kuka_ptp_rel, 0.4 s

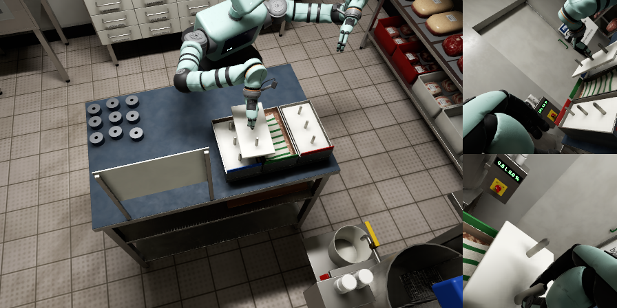R joints 116 67 -61 85 117 -138 130, 651 -278 1030, 1 0 -100, 74 -67 1, 1, tips 13 29 104, 13 48 105, 5 38 53. L joints 89 70 -14 96 126 -91 25, 586 194 1117, 27 -34 -90, -55 71 -43, 24, tips 12 -21 105, 18 -57 105, 4 -57 105. Torso joints 94. Base. Camera 1218 -751 2075, -42 28 -87, 55 83 0

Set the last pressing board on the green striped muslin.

R: PTP_REL {A1 1.83, A2 -7.62, A3 -2.50, A4 -5.02, A5 -1.78, A6 0.62, A7 2.44}
R: GRIP(0.0)
